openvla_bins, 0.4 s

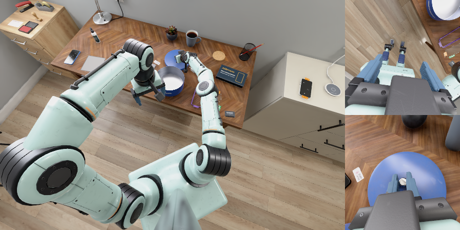R 37 -443 1026, -35 -41 85, 89 -42 16, 20. L -90 -75 561, 0 36 93, 91 -39 15, 94. Camera 836, 0 -36 -93

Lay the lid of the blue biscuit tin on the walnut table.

128 128 129 128 128 128 0 128 128 128 128 128 128 255
